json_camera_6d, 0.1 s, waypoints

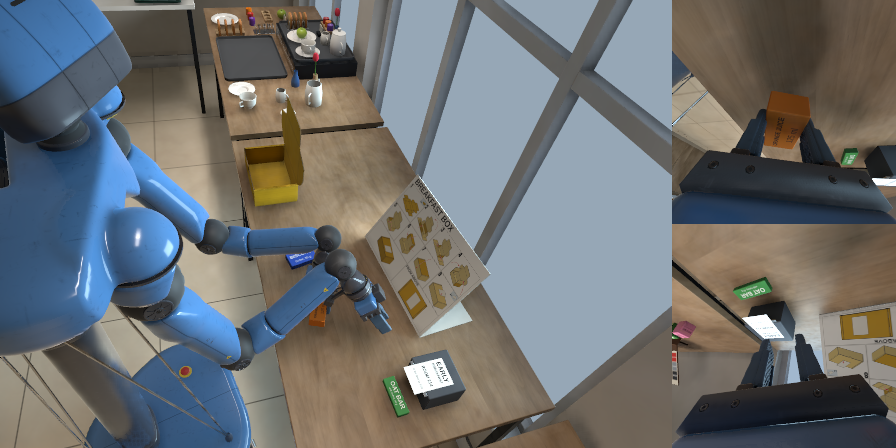R 123 256 1157, 50 72 49, -7 -53 85, 32. L -50 243 1304, -12 91 40, 99 13 0, 46. Base. Camera 1971, 9 -68 -73
{"right": {"position": [0.123, 0.256, 1.157], "rotation": [-0.862, 0.459, 0.217, -0.067, -0.527, 0.847], "gripper": 0.032}, "left": {"position": [-0.050, 0.243, 1.304], "rotation": [0.053, -0.393, 0.918, 0.991, 0.134, 0.000], "gripper": 0.046}, "base": [0.000, 0.000, 0.000]}

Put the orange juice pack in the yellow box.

{"right": {"position": [0.123, 0.255, 1.156], "rotation": [-0.861, 0.458, 0.220, -0.070, -0.535, 0.842], "gripper": 0.032}, "left": {"position": [-0.073, 0.181, 1.343], "rotation": [-0.157, -0.413, 0.897, 0.988, -0.060, 0.145], "gripper": 0.042}, "base": [0.000, 0.000, 0.000]}
